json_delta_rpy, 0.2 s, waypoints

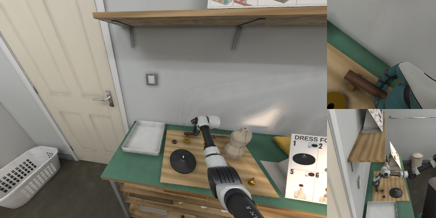R 688 -367 32, 2 14 -99, 98 -19 0, 16, tips 15 32 123, 24 63 125, 7 63 124, -10 41 58, -21 40 53. Base. Camera 124 -20 612, 85 -15 -51, -17 -99 1

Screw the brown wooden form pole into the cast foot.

{"arm": {"position": {"x": -0.1, "y": -0.2, "z": 16.7}, "grip": 0.01, "thumb": {"thumb_x": 3.0, "thumb_y": 27.1, "thumb_z": -11.2}, "index": {"index_x": -2.2, "index_y": -14.6, "index_z": -5.0}, "middle": {"middle_x": -1.1, "middle_y": -13.6, "middle_z": -5.9}, "ring": {"ring_x": 0.0, "ring_y": 0.5, "ring_z": -1.1}, "little": {"little_x": 0.0, "little_y": 0.9, "little_z": -1.9}}, "base": {"forward": -0.1, "left": 0.1, "turn_left": 0.0}}
